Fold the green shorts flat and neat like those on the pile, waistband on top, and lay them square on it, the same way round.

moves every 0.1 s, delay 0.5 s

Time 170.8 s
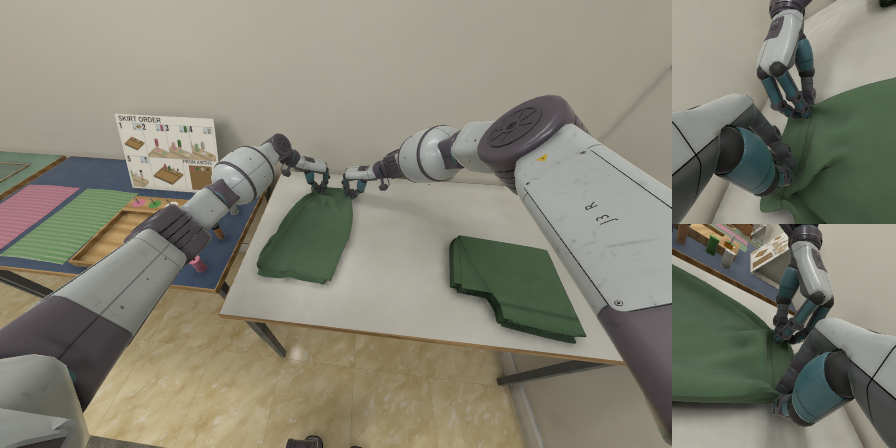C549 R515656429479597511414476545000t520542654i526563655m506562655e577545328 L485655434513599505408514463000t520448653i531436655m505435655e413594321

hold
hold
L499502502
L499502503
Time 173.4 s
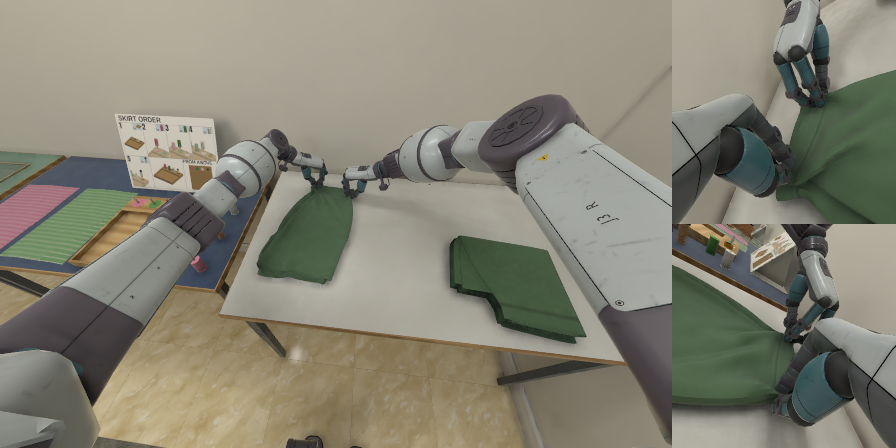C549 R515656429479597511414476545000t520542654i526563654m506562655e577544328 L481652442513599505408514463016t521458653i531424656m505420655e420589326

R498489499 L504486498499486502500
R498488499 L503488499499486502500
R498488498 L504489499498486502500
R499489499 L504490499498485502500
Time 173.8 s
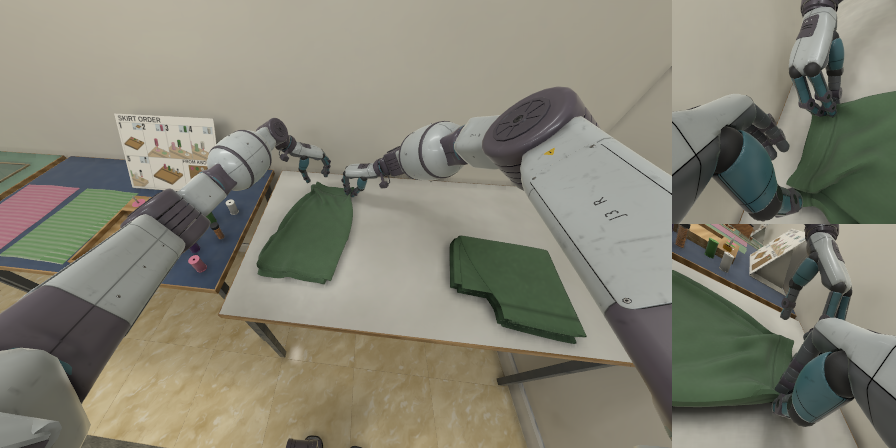C549 R515653429479597512414476545000t520542654i526563655m506562655e578541328 L481642442509599505414510451059t521482653i530403655m506403654e412586325

R499490499 L504490498499485502500
R499491499 L505491498499486501500
R499491499 L506491498499486501500
R498491499 L506492498499486501500e499495502
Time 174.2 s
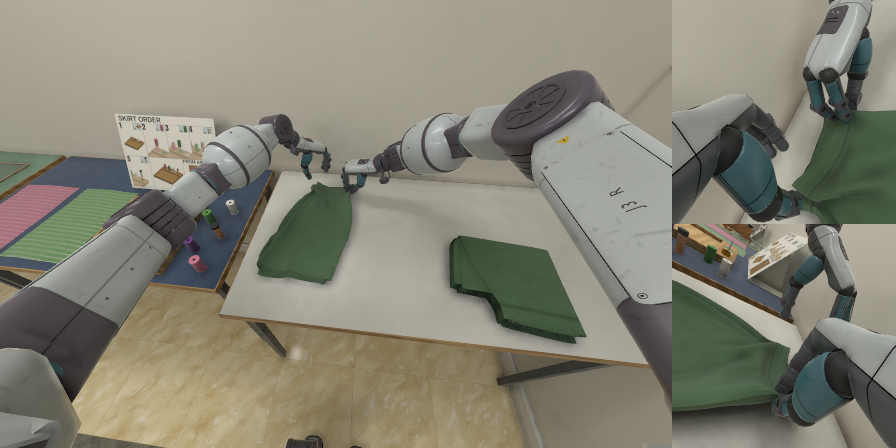C549 R514648429479597511414476545000t520542654i526563655m506562655e579536328 L482637441505600504426506433059t521482653i530402655m506402654e407585324

R498492499 L506493498499486501500
R499493499 L506495498499487501500
R499494499 L506497498499489501500
R499496499 L504498499499492501500
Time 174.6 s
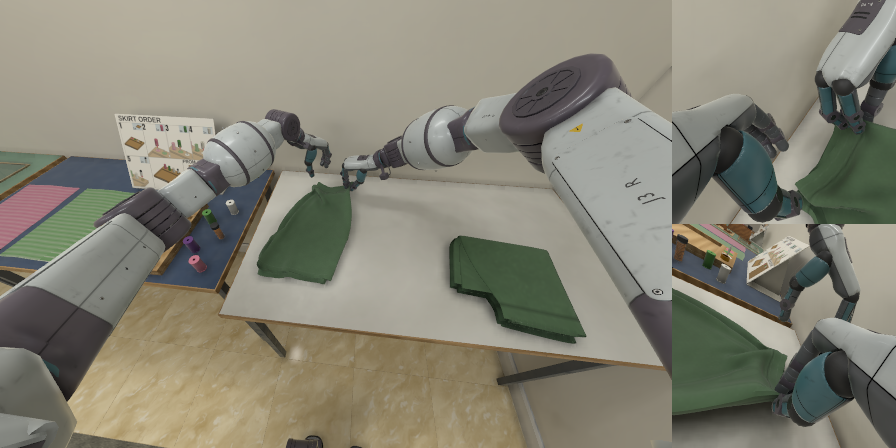C549 R513643428479597511414476545000t520542654i526563655m506562655e580532328 L484632440502600502443503418059t521482653i530402655m506402654e405584323

R499497500 L503498500499495501500
R500499500
hold
L500501499
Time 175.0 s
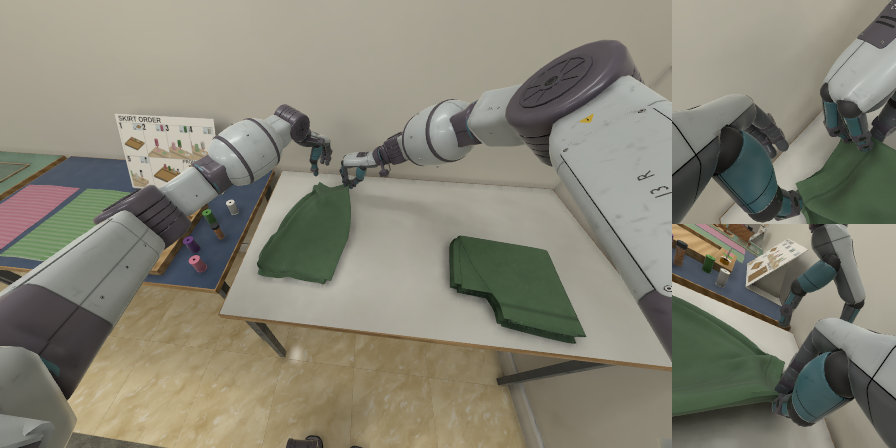C549 R512640428479597511414476545000t520542654i526563655m506562655e580529328 L487630439501600501460501408059t521482653i530402655m506402654e406583324

hold
hold
hold
R500499500 L500501500499499499500t500503500i500497499m500498500
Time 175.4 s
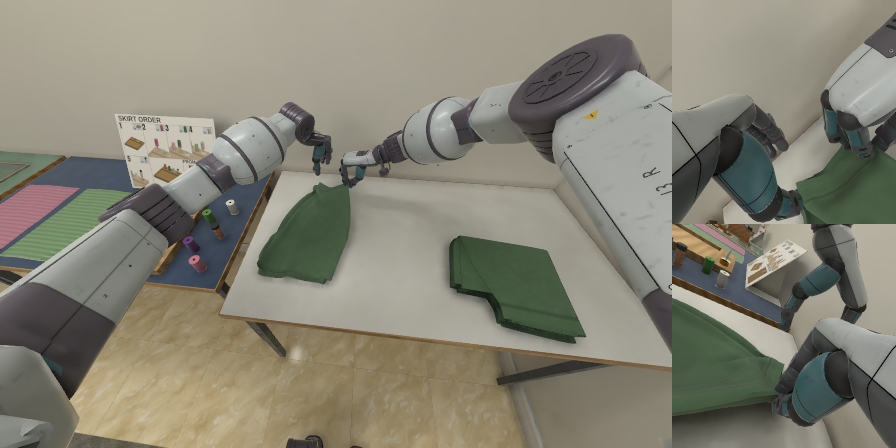C549 R512640428479597511414476545000t520542654i526563655m506562655e580528327 L487629439500600500464500407059t521482653i530402655m506402654e407582325

R499498500 L499501500498498498500t500506500i500494499m500494500
R499496500 L498500500496497496500t500509500i500491500m500491500
R498495499 L497500500493495495500t500510500i500490500m500490500
R498494499 L497501500492494494500m500493500
R498494500 L497502500491493493500
R498493500 L496502500490493493500
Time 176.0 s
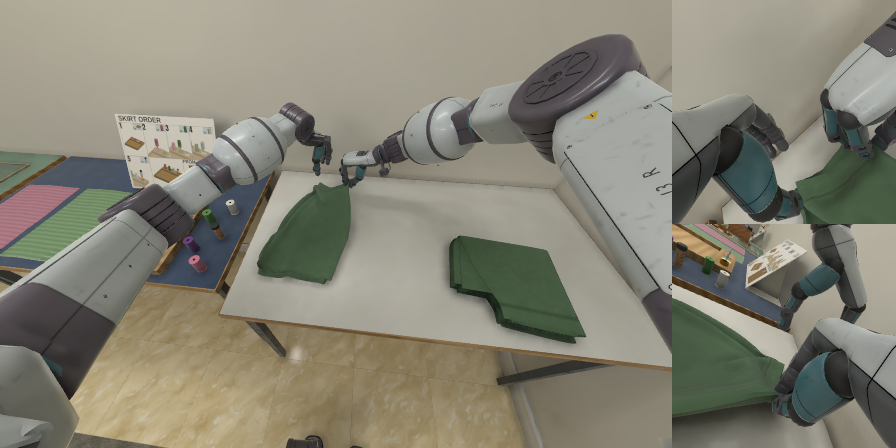C549 R512639428479597511414476545000t520542654i526563655m506562655e580528327 L487630439501600499465499406062t521484653i530401654m506401654e407583325

R497493499 L497501500491493493500
R497493499 L497501500491493492500
R497493499 L496502500491493492500
R497492500 L495502500490493493500
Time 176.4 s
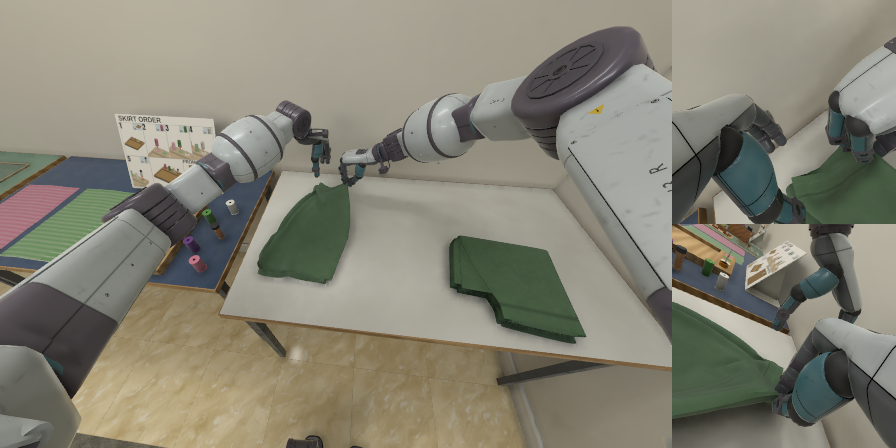C549 R511637427479597511414476545000t520542654i526563655m506562655e580526327 L487630439509599489472492404083t521494653i530390654m506390654e409583325

R498493500 L496502500490493493500
R498494499 L497502499492493494500
R498495499 L498502499493494495500
R499495500 L498501500495496496500
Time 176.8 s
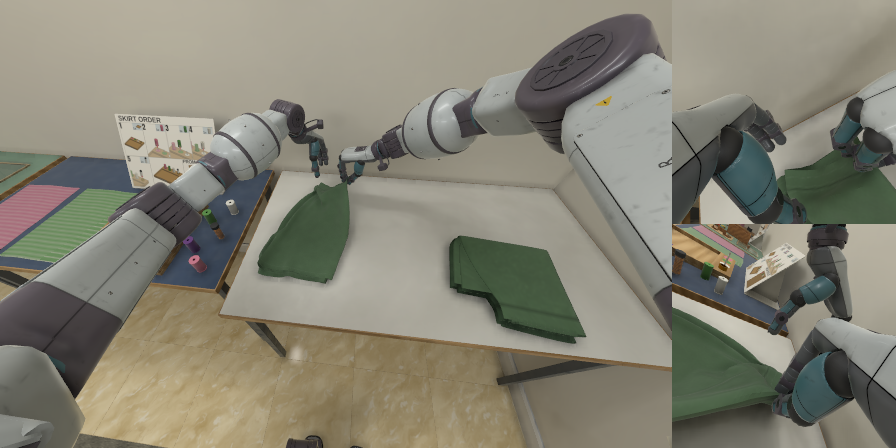C549 R510634427479597511414476545000t520542654i526563655m506562655e580523327 L486630438523595477481481404084t521494653i530390654m506390654e411583326

R499497500 L499500500497498497500
hold
hold
hold
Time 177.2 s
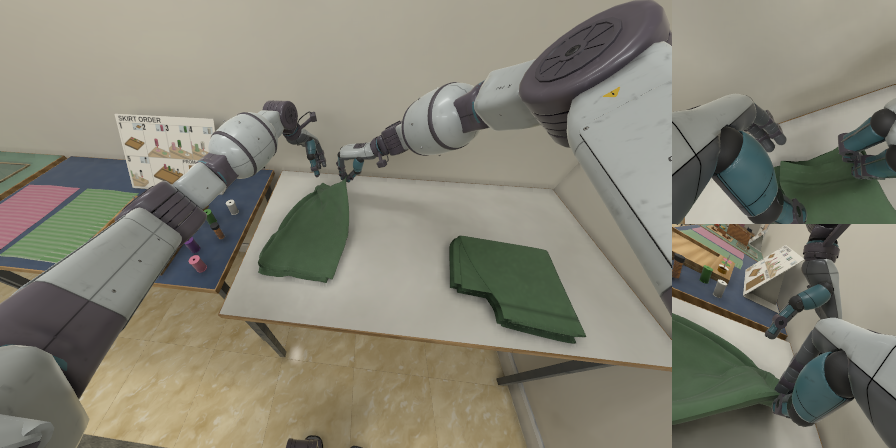C549 R509631427479597511414476545000t520542654i526563655m506562655e580521327 L484631437535588467488469406084t521494653i530390654m506389654e413583327

L499500500
hold
L500501500t500499500i500501500m500501500
L501502500500501499500
